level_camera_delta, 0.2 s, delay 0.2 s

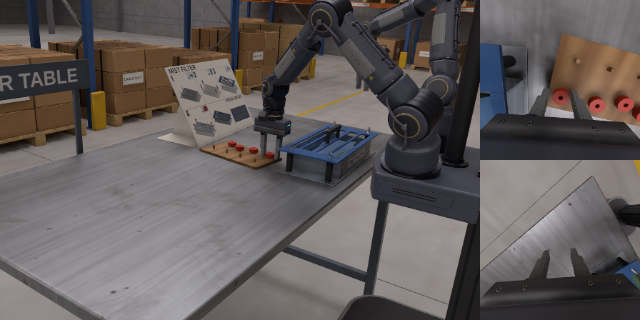R 512 298 1829, 0 100 0, 39 0 -92, 39. L 123 464 1411, 0 100 0, -86 0 52, 41. Base. Camera 491, 2 33 94, 100 -5 0

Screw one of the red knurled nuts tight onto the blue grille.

R500500500 L500500500501500499460 B500500500
